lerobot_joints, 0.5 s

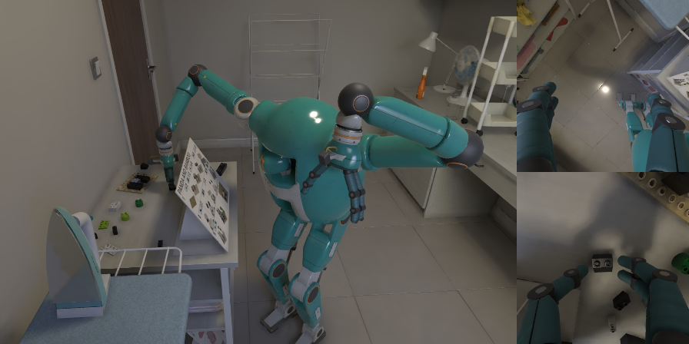R joints 77 116 -97 116 -84 46 -52, 300 -519 785, 0 1 -100, -41 -91 0, 42, tips 0 -30 145, 12 29 147, -12 29 146. L joints 86 114 -28 117 -61 102 -52, 359 379 1152, 22 0 -97, 0 -100 0, 126, tips 0 75 145, 12 -74 147, -12 -74 147. Torso joints 427. Base. Camera 939 771 1618, -59 -64 -49, -74 68 -1
{"right_j1.pos": 76.9, "right_j2.pos": 115.9, "right_j3.pos": -97.3, "right_j4.pos": 115.6, "right_j5.pos": -84.5, "right_j6.pos": 46.5, "right_j7.pos": -51.7, "right_grip.pos": 33, "right_thumb_x.pos": 0.0, "right_thumb_y.pos": -29.9, "right_thumb_z.pos": 145.3, "right_index_x.pos": 11.5, "right_index_y.pos": 29.1, "right_index_z.pos": 146.6, "right_middle_x.pos": -11.5, "right_middle_y.pos": 29.1, "right_middle_z.pos": 146.1, "left_j1.pos": 85.7, "left_j2.pos": 114.4, "left_j3.pos": -27.6, "left_j4.pos": 117.0, "left_j5.pos": -61.3, "left_j6.pos": 102.4, "left_j7.pos": -51.8, "left_grip.pos": 100, "left_thumb_x.pos": 0.0, "left_thumb_y.pos": 75.1, "left_thumb_z.pos": 145.4, "left_index_x.pos": 11.5, "left_index_y.pos": -74.1, "left_index_z.pos": 146.5, "left_middle_x.pos": -11.5, "left_middle_y.pos": -74.1, "left_middle_z.pos": 146.5, "t1.pos": 427.2, "forward.pos": 0.0, "left.pos": 0.0, "turn_left.pos": 0.0}

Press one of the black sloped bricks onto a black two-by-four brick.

{"right_j1.pos": 75.6, "right_j2.pos": 114.0, "right_j3.pos": -98.1, "right_j4.pos": 114.7, "right_j5.pos": -85.7, "right_j6.pos": 44.4, "right_j7.pos": -50.7, "right_grip.pos": 31, "right_thumb_x.pos": 0.0, "right_thumb_y.pos": -26.2, "right_thumb_z.pos": 145.3, "right_index_x.pos": 11.5, "right_index_y.pos": 24.5, "right_index_z.pos": 146.9, "right_middle_x.pos": -11.5, "right_middle_y.pos": 25.9, "right_middle_z.pos": 146.6, "left_j1.pos": 85.7, "left_j2.pos": 114.4, "left_j3.pos": -27.6, "left_j4.pos": 117.0, "left_j5.pos": -61.3, "left_j6.pos": 102.4, "left_j7.pos": -51.7, "left_grip.pos": 100, "left_thumb_x.pos": 0.0, "left_thumb_y.pos": 75.1, "left_thumb_z.pos": 145.4, "left_index_x.pos": 11.5, "left_index_y.pos": -74.1, "left_index_z.pos": 146.5, "left_middle_x.pos": -11.5, "left_middle_y.pos": -74.1, "left_middle_z.pos": 146.5, "t1.pos": 427.2, "forward.pos": -0.2, "left.pos": 0.0, "turn_left.pos": 0.0}
